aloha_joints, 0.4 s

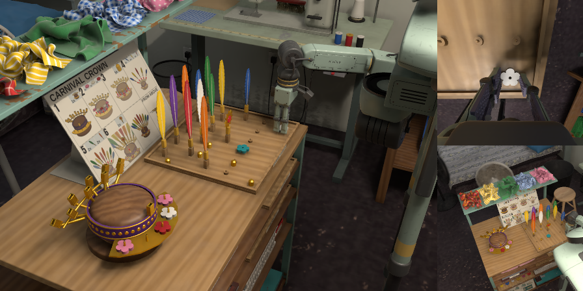R joints 98 89 -83 126 -87 95 -151, 545 -222 30, 1 0 -100, -2 -100 0, 36. Torso joints 601. Base. Camera 154 1132 874, 35 -76 -56, -91 -42 1
[1.711, 1.547, -1.455, 2.206, -1.526, 1.667, -2.628, 0.30, 0.601, 0.000, 0.000, 0.000]

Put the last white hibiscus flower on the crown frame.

[1.701, 1.570, -1.417, 2.204, -1.485, 1.685, -2.606, 0.00, 0.601, 0.000, 0.000, 0.000]
